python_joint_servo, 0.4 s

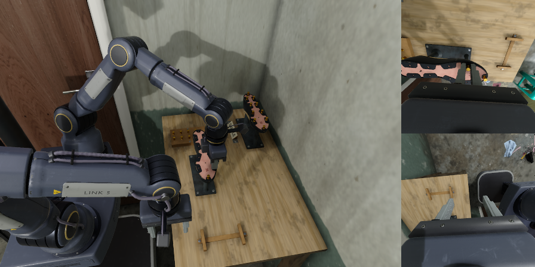R joints -77 6 -77 112 -16 68 96, 356 -258 230, 0 0 -100, -100 0 0, 70. L joints -27 49 3 71 -21 71 39, 522 -21 170, 0 0 -100, 0 -100 0, 11. Torso joints 495. Base. Camera 379 -559 869, 12 70 -71, 99 -16 1
right.servo_j([-1.348, 0.096, -1.350, 1.953, -0.282, 1.180, 1.678])
right.gripper.move(0.070)
left.servo_j([-0.480, 0.863, 0.057, 1.233, -0.364, 1.244, 0.674])
left.gripper.move(0.011)
torso.move(0.495)
base.move(0.000, 0.000, 0.000)

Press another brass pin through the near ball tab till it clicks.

right.servo_j([-1.350, 0.095, -1.351, 1.955, -0.284, 1.179, 1.680])
left.servo_j([-0.483, 0.859, 0.058, 1.221, -0.362, 1.262, 0.671])
left.gripper.move(0.020)
